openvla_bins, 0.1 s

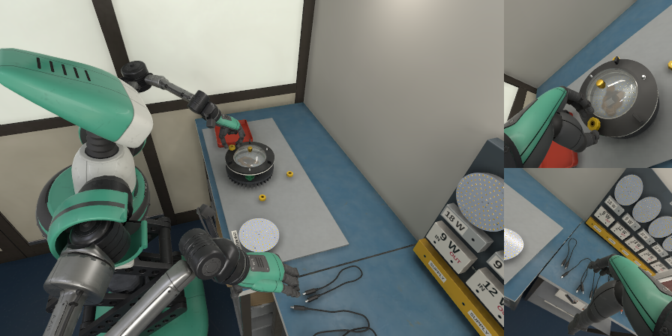R 22 245 606, 1 74 67, 96 -19 19, 96, tips 15 -12 123, 21 106 124, 4 106 125, -13 107 122, -28 104 102. L -78 -93 1138, 0 73 68, -95 21 -23, 31, tips 15 -24 124, 24 -70 125, 6 -70 126, -10 -41 63, -22 -40 56. Base. Camera 1605, -1 -74 -67

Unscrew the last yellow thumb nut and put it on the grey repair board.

128 128 128 128 128 128 255 128 128 128 128 128 128 128 128 128 128 128 128 128 128 128 128 128 128 128 154 153 82 128 128 128 128 128 128 128 128 128 128 128 128 128 128 128 128 128 128
